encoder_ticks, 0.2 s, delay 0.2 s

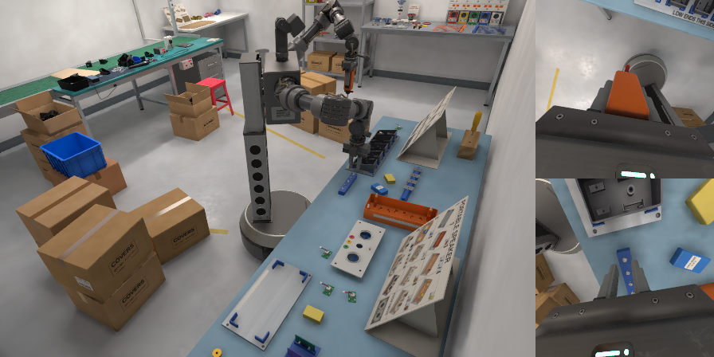R joints 119 66 -132 131 -71 -1 -88, 364 -418 69, 0 0 -100, 85 -52 0, 24. L joints 133 20 -106 120 -67 34 160, 419 121 278, 0 -1 -100, -52 -85 1, 42. Torso joints 678. Base. Camera 40 -1719 931, -5 82 -57, 100 2 -6
3400,2800,552,3542,1235,2038,1052,24,3559,2270,837,3412,1282,2435,3868,42,678,0,0,2048

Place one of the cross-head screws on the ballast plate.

3385,2799,550,3538,1243,2024,1049,24,3559,2270,837,3411,1281,2437,3867,32,678,0,0,2048
